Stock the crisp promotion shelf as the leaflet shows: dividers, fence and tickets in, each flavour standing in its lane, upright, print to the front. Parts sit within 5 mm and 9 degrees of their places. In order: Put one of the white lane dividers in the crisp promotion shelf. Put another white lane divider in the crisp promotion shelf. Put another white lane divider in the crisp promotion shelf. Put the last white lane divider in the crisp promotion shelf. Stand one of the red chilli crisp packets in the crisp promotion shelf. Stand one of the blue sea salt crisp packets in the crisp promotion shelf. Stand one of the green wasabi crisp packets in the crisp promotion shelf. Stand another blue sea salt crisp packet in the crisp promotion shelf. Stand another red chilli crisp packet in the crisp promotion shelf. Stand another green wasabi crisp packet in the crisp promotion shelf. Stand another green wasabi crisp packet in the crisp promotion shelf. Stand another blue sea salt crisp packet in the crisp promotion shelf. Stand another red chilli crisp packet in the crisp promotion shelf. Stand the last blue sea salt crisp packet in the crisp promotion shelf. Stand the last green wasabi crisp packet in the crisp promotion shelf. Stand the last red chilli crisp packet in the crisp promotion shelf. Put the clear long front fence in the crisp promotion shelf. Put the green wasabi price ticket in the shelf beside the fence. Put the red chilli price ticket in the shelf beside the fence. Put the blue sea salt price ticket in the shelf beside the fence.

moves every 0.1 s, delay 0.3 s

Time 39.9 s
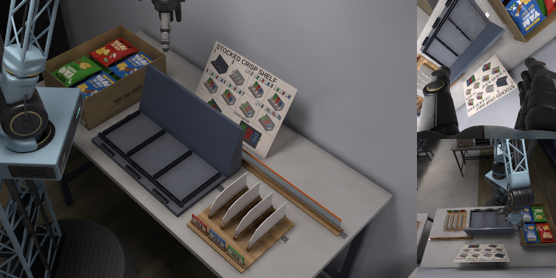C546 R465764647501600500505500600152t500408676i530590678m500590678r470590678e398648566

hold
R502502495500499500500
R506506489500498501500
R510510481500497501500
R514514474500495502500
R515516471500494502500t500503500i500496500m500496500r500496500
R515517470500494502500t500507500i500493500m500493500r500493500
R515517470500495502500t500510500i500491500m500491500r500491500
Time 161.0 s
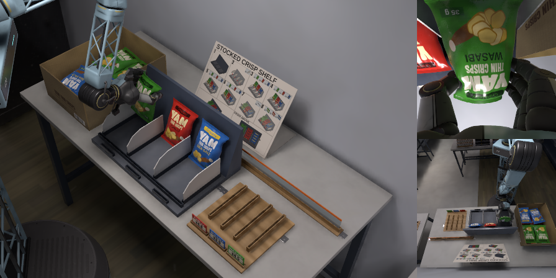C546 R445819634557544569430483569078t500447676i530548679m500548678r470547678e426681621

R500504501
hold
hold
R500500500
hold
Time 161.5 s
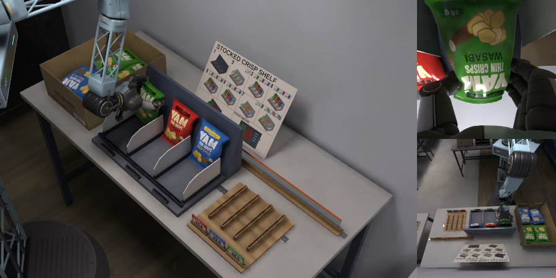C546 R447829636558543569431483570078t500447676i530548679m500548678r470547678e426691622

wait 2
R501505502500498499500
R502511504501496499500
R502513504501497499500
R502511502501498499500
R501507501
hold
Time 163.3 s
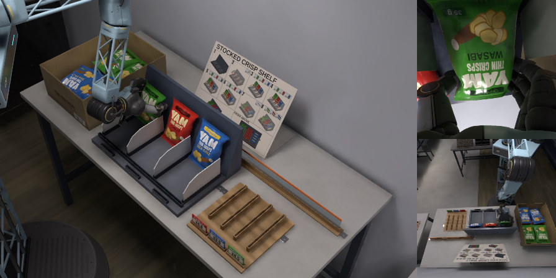C546 R448835638556542572427483566098t500439676i530560679m500560678r470559678e426698622

R499499499t500495500i500504500m500505500r500504500
R499499499t500501501i500501500m500501500r500502500
R499497499t500499501i500504500m500504500r500504500
R500496499t500502500i500501500m500501500r500501500
R500497499t500497500i500504500m500504500r500504500
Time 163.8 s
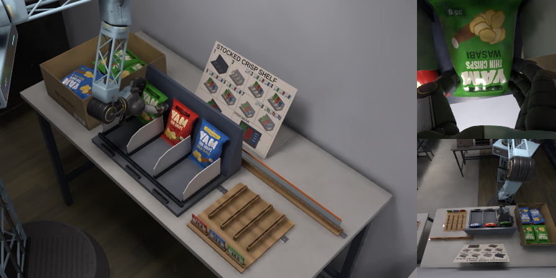C546 R448835638556542572427483566106t500433675i530562679m500562678r470561678e426698622

R499499499t500499500i500502500m500501500r500502500
Rt500496500i500505500m500504500r500505500
R499500499t500493500i500507500m500507500r500507500
Rt500490500i500510500m500510500r500510500
hold
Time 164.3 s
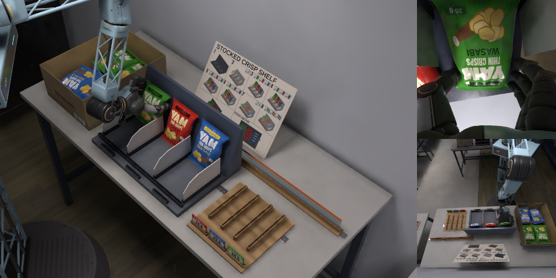C546 R447834638556542572427483566112t500431676i530566679m500566678r470566678e426697622

hold
hold
hold
hold
hold
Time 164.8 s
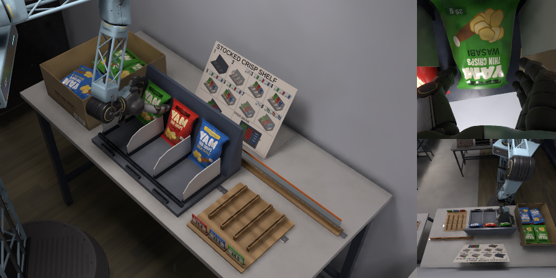C546 R447834638556542572427483566131t500422676i530576679m500576678r470576678e426697622

hold
hold
hold
hold
hold
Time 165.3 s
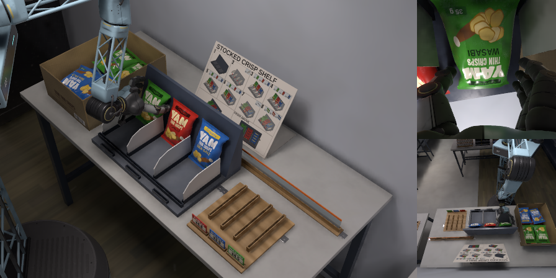C546 R447834638556542572427483566132t500421676i530577679m500576678r470577678e426697622

R495494494
R490488488
R485482482499500500500
R480479480497500501500
R478481489493499504500
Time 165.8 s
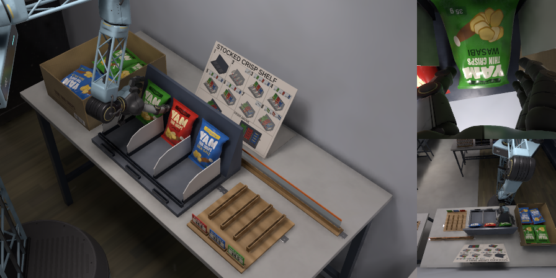C546 R446833637556542572427483566132t500421676i530577679m500576678r470577678e426696622

R477485500488498506500t500503500m500499500r500499500
R474487507483497509500t500506500i500497500m500496500r500496500
R472487510480496511500t500509500i500493500m500492500r500492500
R472487512480496511500t500511500i500490500m500490500r500490500
R472489513480495511500i500490500m500489500r500489500
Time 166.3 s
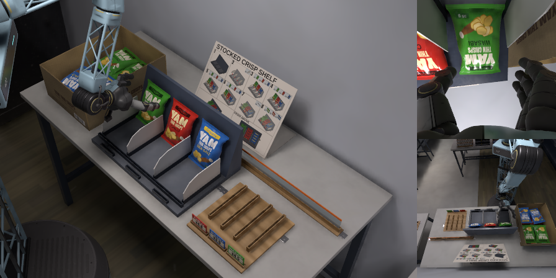C546 R436824630552552568427486567131t500421676i530577679m500576678r470576678e423683625

R473491514480495512500t500506500i500491500m500496500r500496500
R473491516480495512500t500505500i500497500m500496500r500496500
R470492520481494512500t500501500i500497500r500497500
R467493524481493513500t500498501i500500499r500498500e461462506
R464494528483494513500t500498500m500500499e465472506
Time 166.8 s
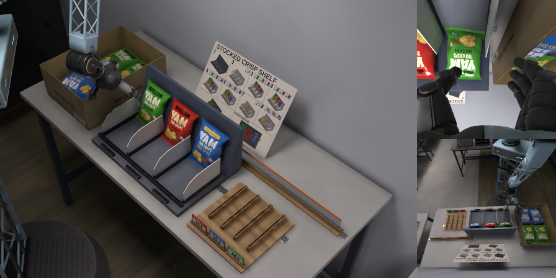C546 R422819635536579550424494564108t500433676i530566679m500564678r470565678e403652634

R458497534487497512500t500502500i500499500m500499500r500499500
R456501537489503511500
R459504536487510510500t500506500i500497500m500498500r500497500
R465504532486513507500t500502500i500499500m500499500r500499500
R475503524489510504500t500503500i500499500m500498500r500499500
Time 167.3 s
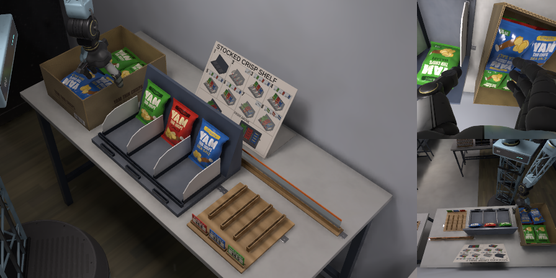C546 R400816649510597522418495557105t500433676i530563678m500562678r470562678e385634637

R485502514493506503500t500500499m500501500r500501500
R494501506497503502500
R499500502t500499500m500501500
R499500500500500500500i500501500
hold
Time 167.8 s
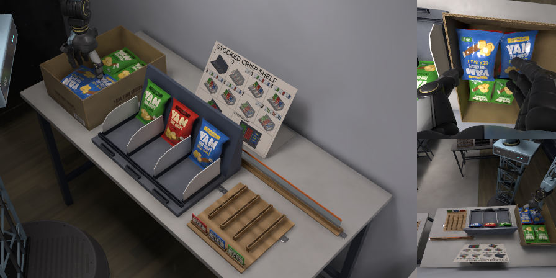C546 R384818663502600502429500571100t500437676i530561678m500560678r470561678e376636643

hold
hold
hold
hold
R505505503498500499500t500501500i500499500m500499500
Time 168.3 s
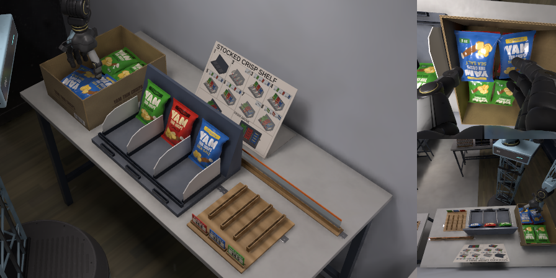C546 R383818664500600500431500572102t500436676i530561678m500561678r470561678e376636643

R510512506496500497500t500505500i500498500m500498500r500498500
R515520511493500495500t500502500i500499500m500499500r500499500
R519527514491500493500t500502500i500499500m500499500
R520530514491500493500t500499500
R518529511493500494500
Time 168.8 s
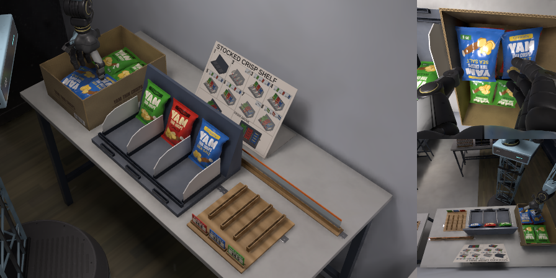C546 R386821666503600496431505572099t500438676i530560678m500560678r470561678e374639646

R513525505496500496500
R507522500498500497500
R503519497
R501515497
R501508498
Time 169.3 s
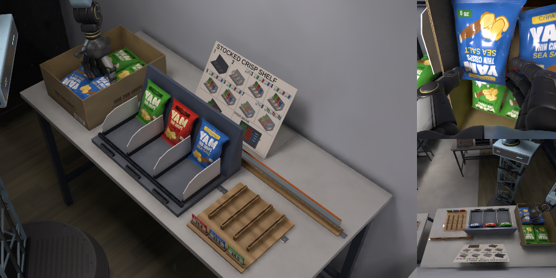C546 R396836671512598483432521570098t500438676i530560678m500560678r470560678e365657657

hold
R496499503
R492499507
R491500509
R491500509
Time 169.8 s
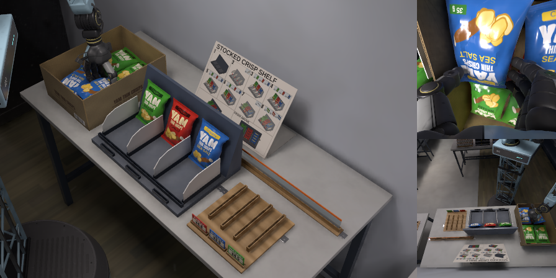C546 R396842670513598483432522570099t500438676i530560678m500560678r470560678e365664659

R491500509
R491500509
R491500509
R491500509
R491500509t500501500
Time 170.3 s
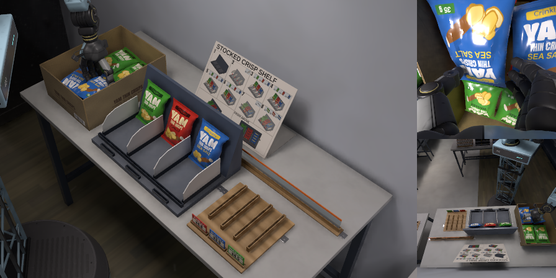C546 R392842675513598483432522570099t500438676i530560678m500560678r470560678e361664660

R492500508
R495500505
Rt500499500i500503500m500502500r500502500
R500498500498500498500t500498500i500504500
R500496499496500496500
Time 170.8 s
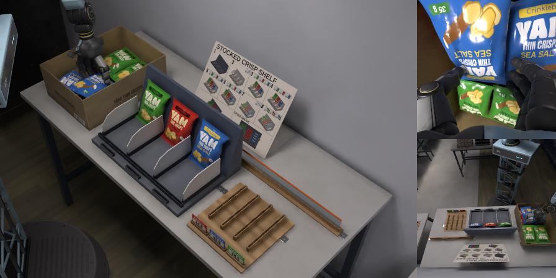C546 R387842680513598483432522570099t500438676i530559678m500560678r470560678e357665662

R499496500495500495500t500496500i500506500m500504500r500503500
R500496499495500495500t500498500i500504500m500501500r500501500
R503498497498500498500t500496500i500507500m500504500r500504500
R505499495501500500500t500499500i500504500m500501500r500501500
R506500494502500502500t500496500i500506499m500504500r500504500
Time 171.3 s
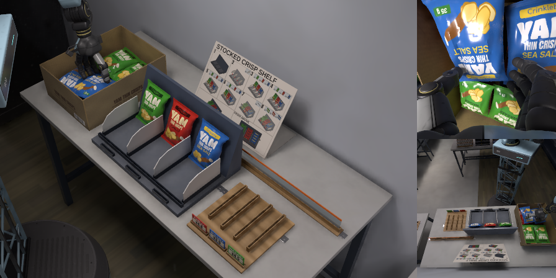C546 R387840680518596477434529569105t500435676i530563678m500563678r470563678e351666663

R506500494502500502500t500499500i500503499m500501500r500501500
R506501494502500502500t500495500i500503500m500505500r500505500
R505501494502499502500t500498500i500499500m500502500r500502500
R505500494502499502500t500495500i500501501m500505500r500504500
R505500494502500502500t500498500i500499500m500501500r500501500
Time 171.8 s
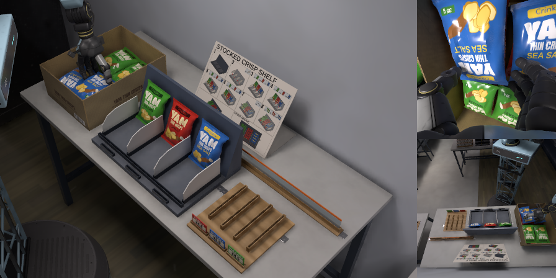C546 R389840678517596478433528569110t500432676i530570678m500566678r470566678e352666663

R505501494502500502500t500495500i500503500m500504500r500504500
R505501494502500502500t500493500i500506500m500507500r500507500
Rt500492500i500508500m500508500r500508500
hold
R500499500
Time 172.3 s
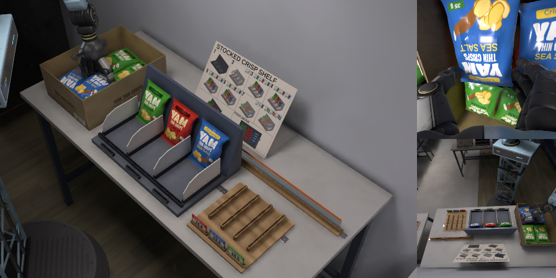C546 R392841675514597482432523569120t500427676i530571678m500571678r470571679e359664661

hold
hold
R500500499
hold
hold
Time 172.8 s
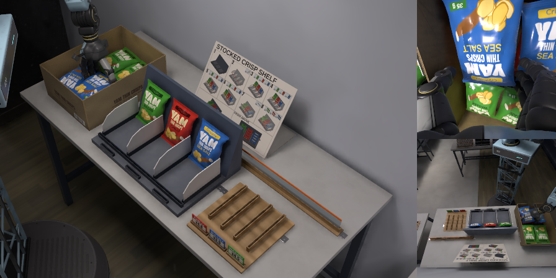C546 R393840674513598483432522570134t500420676i530578678m500577678r470577679e361663660

R500502498502498503500
R499504497505496506500t500501500i500499500m500499500
R500505496507495507500t500503500
R499505496507495507500t500506501i500498500m500498500r500499500
R498505496506496507500t500501500i500499500m500499500
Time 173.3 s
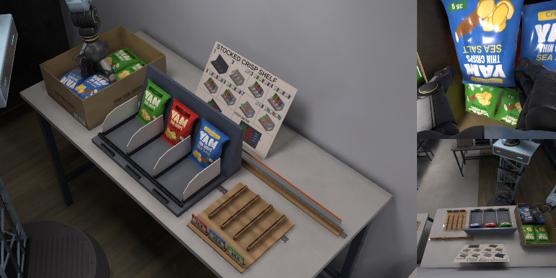C546 R392841674511598485430518569134t500420676i530578678m500577678r470577679e364663659

R499505497506496506500t500501500i500499500
R500505496506496506500t500499500r500501500
R499504496506496507500
R499502498t500503500i500498500m500498500r500499500
R499501500502499502500t500502500i500497500
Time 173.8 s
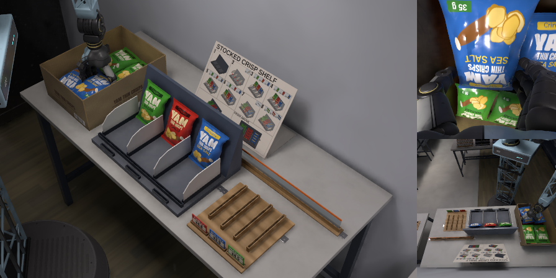C546 R392844672500600497422502563129t500423676i530576678m500576678r470576679e382663652

Rt500504500i500496500m500496500r500497500
R499500501i500495500m500496500r500497500
R500499500m500496500r500497500
R499499500i500495500m500496500r500497500
R498500501t500502500i500496500m500496500r500497500
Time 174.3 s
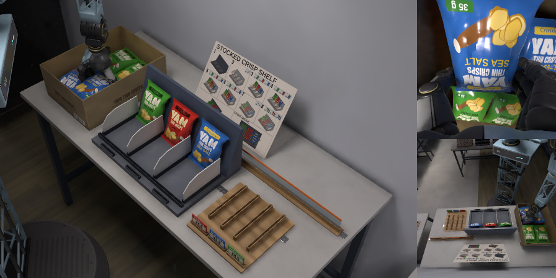C546 R391845672495600502420495560124t500426677i530573678m500573678r470575679e392664647

R498500501t500502499i500495500m500496500r500495499
Rt500503499m500496500
R499499501t500504500i500496500m500496500r500496500
Rt500503500i500496500m500496500r500495500
R498499501t500505500i500495500m500495500r500494500
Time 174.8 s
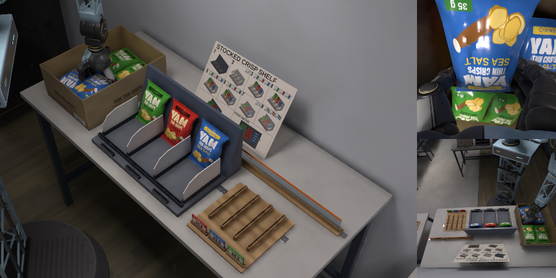C546 R390845672495600502420495560115t500428676i530566678m500567678r470569678e392664647

Rt500504500
R499499501t500505500i500496500m500495500r500495500
R499499501i500496500m500495500r500494500
R498499501t500505500i500495500m500495500
R498498500m500496500r500494500
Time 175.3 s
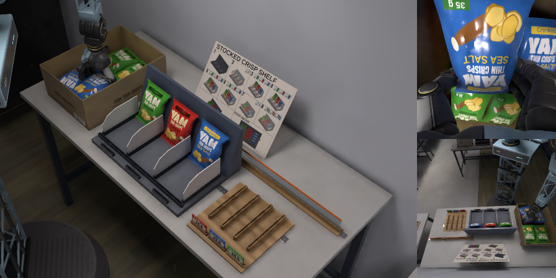C546 R390845673495600502420495560105t500433676i530560678m500561678r470563678e391663647

R499498501t500506500i500495500m500495500r500494500
R499499501
R499499501t500505500r500496500
R499499500t500505500m500498500
hold
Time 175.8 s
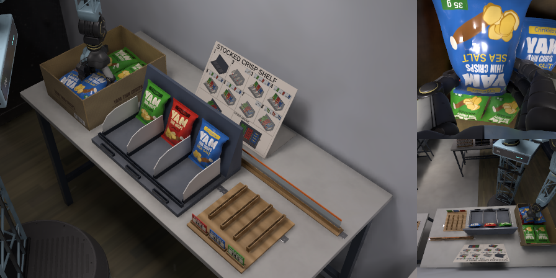C546 R389844673495600502420495560094t500438676i530555678m500555678r470555678e390663648

Rt500505500
Rt500501500
Rt500504500i500497500m500497500r500497500
Rt500507500i500495500m500495500r500495500
Rt500508500i500495500m500495500r500494500
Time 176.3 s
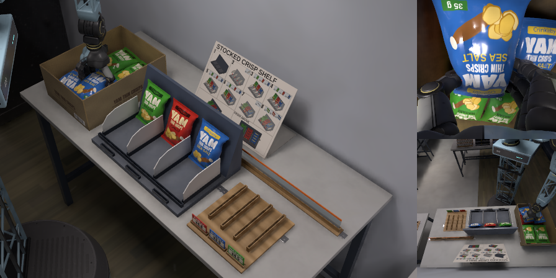C546 R389844674495600502420495560088t500442676i530553678m500554678r470553678e390663648

Rt500508500i500495500m500495500r500495500
Rt500505500i500496500m500496500r500496500
Ri500496500m500496500r500497500
Rt500502500r500497500
Rt500501500i500497500
hold
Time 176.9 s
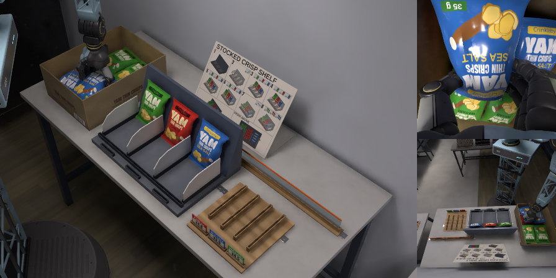C546 R389844674495600502420495560077t500449676i530549678m500549678r470547678e390663648

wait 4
R500494500t500501500
R500488500
R500481500500500499500t500501500
R499474499499500499500t500501500
R499467500499500498500t500500501
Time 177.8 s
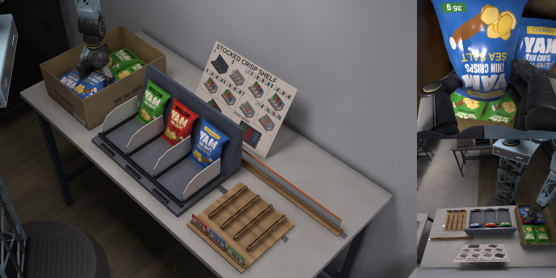C546 R389843674495600502420495560075t500449676i530547678m500547678r470545678e390662648

R500464499499500498500t500500501
R500466500499500498500t500501500i500499500
R500471500499500498500
R500479500t500501499
R500486500499500499500
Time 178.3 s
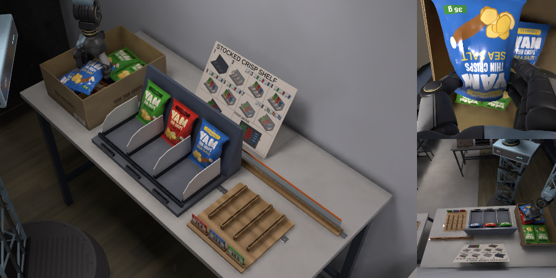C546 R388826673498600501420498560076t500447676i530547678m500547678r470545678e385648645

R500493500
hold
hold
hold
hold
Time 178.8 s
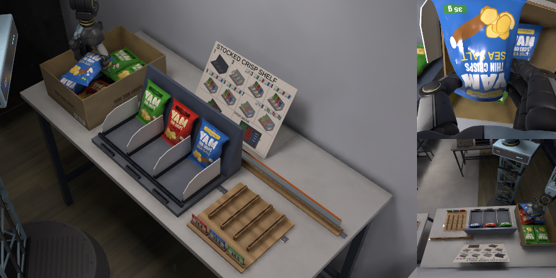C546 R388818674500600500420500561077t500447676i530547678m500547678r470545678e380638643

hold
hold
hold
hold
hold
hold
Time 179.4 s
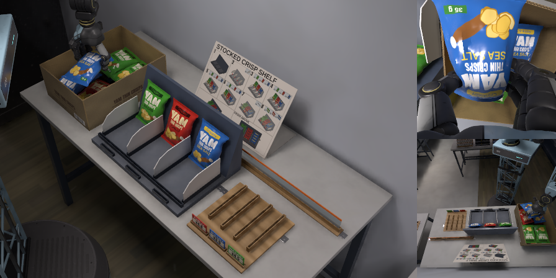C546 R388818674500600500420500560077t500447676i530547678m500547678r470545678e380638643

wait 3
R503493497498502500500e496495499
R508487492494503500500e497491496
R515481484488505501500
R524477475483507502500
R532476467481505504500
R536477461483502507500
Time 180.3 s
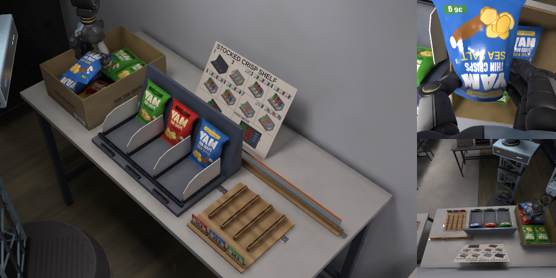C546 R390814671500600494422504563077t500447676i530547678m500547678r470545678e379636642

R537481458491499509500e535493473
R537484457499496509500e536488466
R532487459506493506500e534483460
R529490462511491503500
R527492464513490500500
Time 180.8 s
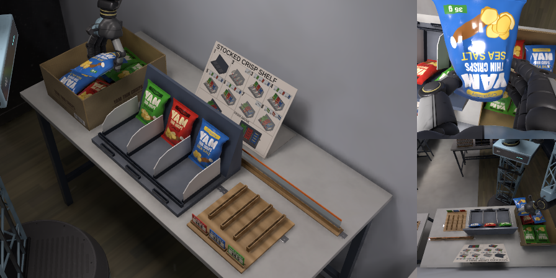C546 R408803651489595471424511564077t500447676i530547678m500547678r470545678e392633632

R525492467513489498500
R523493470514488497500
R523493471514488496500
R523494471514489495500
R522494472514489493500
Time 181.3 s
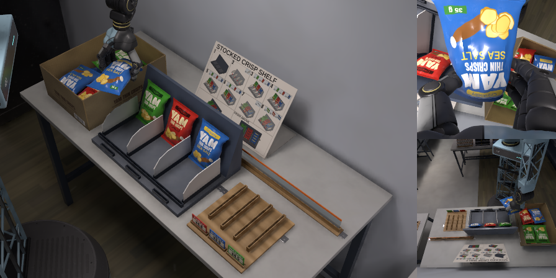C546 R422798633490599487414498551077t500447676i530547678m500547678r470545678e408622608

R521495473514489492500
R524495471514490491500
R530495465516490489500
R534495461518490486500e518502450
R534497460519494486500e519509454
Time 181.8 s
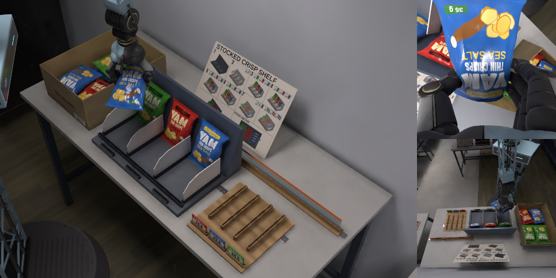C546 R435795617503599514404499527077t500447676i530547678m500547678r470545678e417616583

R533500462519499487500e523517452
R535504463519504488500e525525455
R537508464520508490500e527534466
R536511466521511492500e528541465
R536516468522514495500e530550466
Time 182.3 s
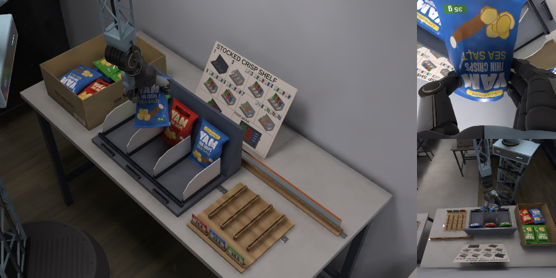C546 R454793597524586546403516520077t500447676i530547678m500547678r470545678e428618556

R537520468523516498500e528557457
R538525470523517500500e524562446
R537530471524518503500e519565443
R533532476522516504500e513564450
R527534483517513504500
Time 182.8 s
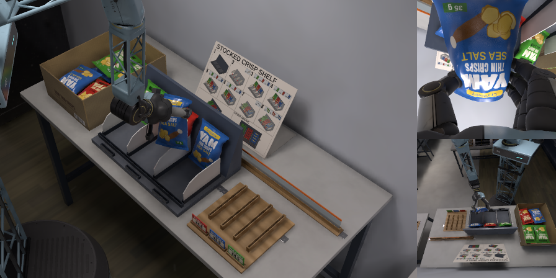C546 R474800579545559567413512548076t500447676i530547678m500547678r470545678e442641536

R521536492512509503500
R516540500506505502500
R512537505502502501500
R507527506
R503517504
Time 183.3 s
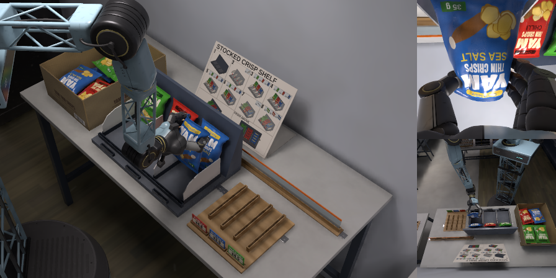C546 R489817569557540571426488566076t500447676i530547678m500547678r470545678e448672513

R501508502
R501503501
hold
hold
hold
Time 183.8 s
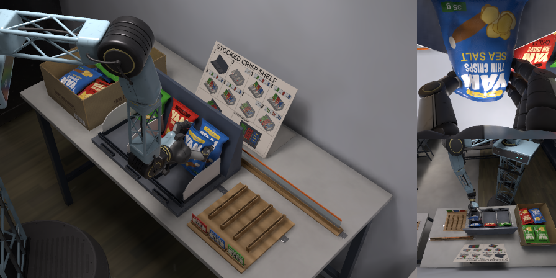C546 R492828571558539571426487567076t500447676i530547678m500547678r470545678e450686513

hold
hold
R503506503
R507511505500500501500
R507514506499499501500
R505514505
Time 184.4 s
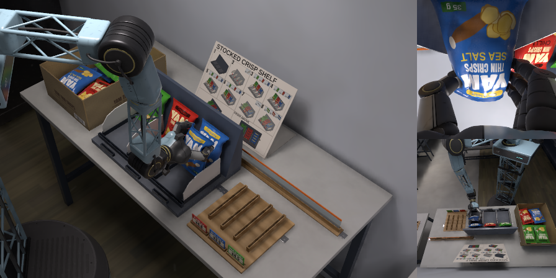C546 R492828572558540571427487567076t500447676i530547678m500547678r470545678e450686514

R502509502
Rm500499500r500500501
R500500500t500499500i500502500m500502500r500503500
R500500500t500494500i500508500m500508500r500509500
Rt500492501i500512500m500512500r500513500
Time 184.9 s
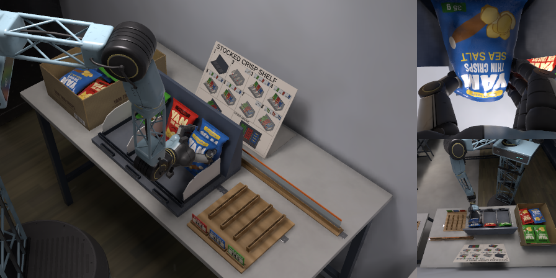C546 R495835574557541571426487566076t500447676i530547678m500547678r470545678e451692516

Rt500492501i500511500m500511500r500511500
Rt500494500
Rt500496500i500502500m500502500
hold
Ri500501500m500501500r500502500
